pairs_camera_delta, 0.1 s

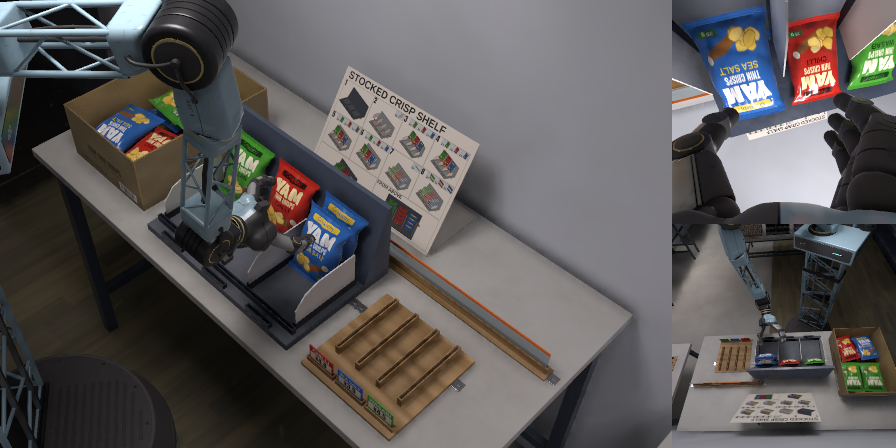R -112 -18 1814, 48 -16 86, -67 -70 25, 124, tips 0 -74 175, 30 73 178, 0 73 178, -30 74 178. Base. Camera 1472, 0 -70 -72

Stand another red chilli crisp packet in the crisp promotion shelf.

position x=-50 y=-36 z=+10 rotation rx=+0.7 ry=-9.1 rz=+10.5 grip=-7 thumb thumb_x=+0 thumb_y=+2 thumb_z=+0 index index_x=+0 index_y=-6 index_z=+0 middle middle_x=+0 middle_y=-6 middle_z=+0 ring ring_x=+0 ring_y=-6 ring_z=-1 | base forward=+0 left=+0 turn_left=+0.0
